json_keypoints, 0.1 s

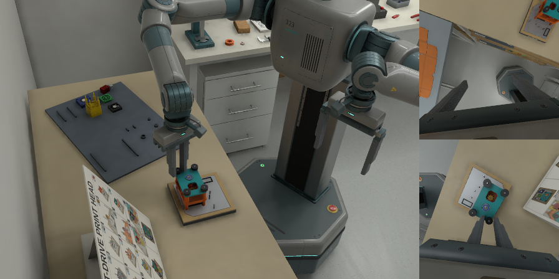R 679 -28 99, 0 0 -100, 99 -15 0, 28. L 454 347 251, 0 0 -100, 0 -100 0, 128. Base. Camera 1342 647 1043, -58 -49 -66, -67 74 4
{"right": {"points": [679.3, -28.3, 219.2, 655.8, -24.5, 99.2, 702.8, -31.5, 99.2]}, "left": {"points": [454.0, 347.2, 370.7, 453.7, 273.2, 250.7, 453.5, 421.2, 250.7]}, "base": [0.0, 0.0, 0.000]}

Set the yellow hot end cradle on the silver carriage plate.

{"right": {"points": [679.1, -27.9, 220.1, 652.1, -23.6, 100.2, 706.1, -31.7, 100.1]}, "left": {"points": [453.8, 347.0, 370.7, 453.6, 273.1, 250.7, 453.4, 421.1, 250.8]}}
